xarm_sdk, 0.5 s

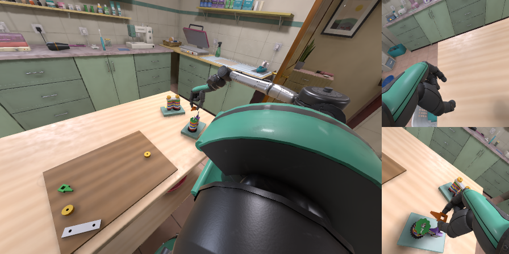R 339 -626 952, 1 16 -99, 99 -12 -1, 8, tips 15 30 124, 15 62 126, 7 44 66, -9 41 58, -21 40 54. L 549 303 1001, 0 -26 -97, -100 0 0, 31, tips 15 -15 124, 15 -79 125, 6 -44 74, -10 -40 66, -21 -39 60. Base. Head -61 36. Camera 102 -77 1296, 31 -71 -63, -87 -49 12
right.set_servo_cartesian([338.5, -625.8, 952.3, -179.6, -9.2, 83.0])
right.set_gripper_position(74)
right.move_thumb(15.0, 29.7, 124.4)
right.move_index(15.2, 62.2, 125.8)
right.move_middle(6.6, 43.8, 65.6)
right.move_ring(-9.5, 41.0, 58.4)
right.move_little(-21.4, 40.2, 53.6)
left.set_servo_cartesian([549.4, 302.5, 1000.8, -179.9, -14.9, -89.9])
left.set_gripper_position(273)
left.move_thumb(14.7, -15.2, 124.1)
left.move_index(15.3, -78.5, 125.0)
left.move_middle(6.3, -43.5, 74.3)
left.move_ring(-9.6, -40.4, 65.5)
left.move_little(-21.2, -39.3, 59.5)
base.move(0.0, 0.0, 0.0)
head.move(-60.9, 35.7)

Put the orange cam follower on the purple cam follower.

right.set_servo_cartesian([323.4, -649.1, 941.7, -180.0, -9.0, 91.9])
right.set_gripper_position(0)
right.move_thumb(14.9, 37.7, 122.6)
right.move_index(16.2, 54.6, 123.8)
right.move_middle(6.5, 43.7, 65.5)
right.move_ring(-9.6, 40.7, 58.9)
right.move_little(-21.2, 40.3, 53.7)
left.set_servo_cartesian([549.6, 302.7, 1000.6, -179.9, -14.9, -89.9])
left.set_gripper_position(276)
left.move_middle(6.3, -43.5, 74.4)
left.move_ring(-9.6, -40.5, 65.6)
left.move_little(-21.2, -39.5, 59.3)
base.move(0.0, -0.1, 0.0)
head.move(-60.8, 35.7)
